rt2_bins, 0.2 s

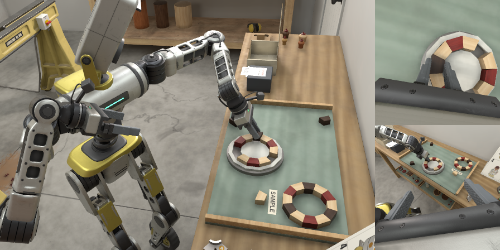R 302 -85 363, 33 79 -53, 95 -26 20, 110. L 399 393 66, 43 26 -86, 51 -86 0, 27. Base. Camera 945 -462 925, -57 53 -63, 72 69 -7

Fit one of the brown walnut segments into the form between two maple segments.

0 128 128 128 128 128 128 0 128 128 122 128 128 128 216 128 128 128
